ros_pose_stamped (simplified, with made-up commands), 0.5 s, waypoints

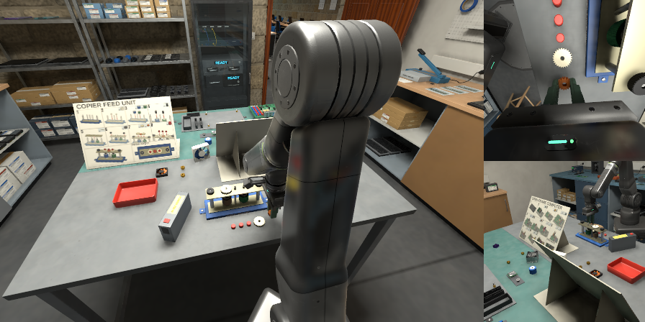R 355 208 50, 0 0 -100, 71 71 0, 21. Base. Camera -96 47 625, 67 42 -61, 53 -85 0
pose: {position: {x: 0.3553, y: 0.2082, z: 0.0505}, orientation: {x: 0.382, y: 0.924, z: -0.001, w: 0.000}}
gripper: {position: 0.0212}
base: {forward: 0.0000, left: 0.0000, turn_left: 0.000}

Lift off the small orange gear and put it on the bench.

pose: {position: {x: 0.3553, y: 0.2082, z: 0.0145}, orientation: {x: 0.380, y: 0.925, z: -0.002, w: -0.002}}
gripper: {position: 0.0382}
